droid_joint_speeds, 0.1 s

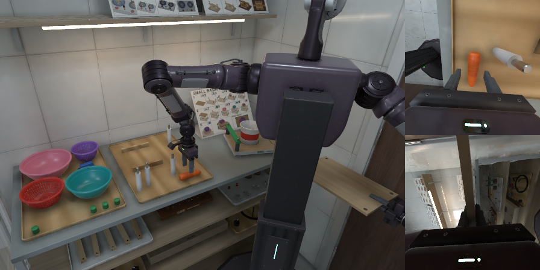R joints -49 47 -15 63 18 88 -56, 149 -387 43, 70 71 -2, -2 -2 -100, 12. L joints 78 126 -132 126 -41 -21 33, 106 432 72, 0 0 -100, 69 72 0, 54. Torso joints 857. Base. Camera -909 110 823, 85 21 -48, 26 -97 2

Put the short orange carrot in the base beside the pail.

[-0.02, 0.01, 0.01, 0.02, 0.01, -0.02, 0.00, 1.00, 0.14, -0.32, -0.36, -0.27, 0.29, -0.02, 0.00, 0.51, -0.001, 0.000, 0.000, 0.00]
